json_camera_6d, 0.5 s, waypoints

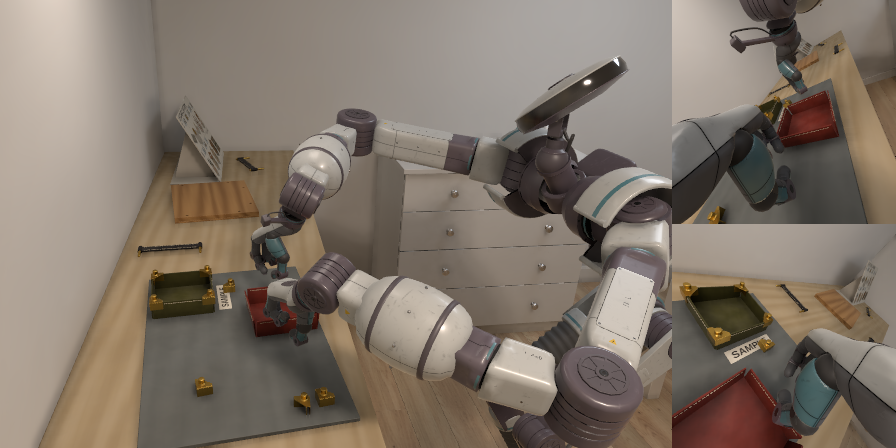R -161 128 1426, 2 96 29, -64 -21 74, 12, tips 24 35 133, 26 82 136, 8 54 93. L -104 224 1202, -16 83 53, 63 50 -60, 13, tips 24 -35 134, 26 -81 136, 8 -54 93. Base. Camera 744, 3 -92 -39
{"right": {"position": [-0.161, 0.128, 1.426], "rotation": [-0.768, 0.205, -0.607, -0.640, -0.210, 0.739], "gripper": 0.012, "thumb": [0.024, 0.035, 0.133], "index": [0.026, 0.082, 0.136], "middle": [0.008, 0.054, 0.093]}, "left": {"position": [-0.104, 0.224, 1.202], "rotation": [0.763, -0.240, 0.600, 0.627, 0.500, -0.597], "gripper": 0.013, "thumb": [0.024, -0.035, 0.134], "index": [0.026, -0.081, 0.136], "middle": [0.008, -0.054, 0.093]}, "base": [0.000, 0.000, 0.000]}

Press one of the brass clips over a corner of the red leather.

{"right": {"position": [-0.240, 0.116, 1.472], "rotation": [-0.793, 0.190, -0.579, -0.608, -0.318, 0.727], "gripper": 0.012, "thumb": [0.024, 0.035, 0.133], "index": [0.026, 0.082, 0.136], "middle": [0.008, 0.054, 0.093]}, "left": {"position": [-0.053, 0.299, 1.054], "rotation": [0.760, -0.248, 0.601, 0.650, 0.314, -0.692], "gripper": 0.013, "thumb": [0.024, -0.034, 0.134], "index": [0.026, -0.081, 0.136], "middle": [0.008, -0.054, 0.093]}, "base": [0.000, 0.000, 0.000]}
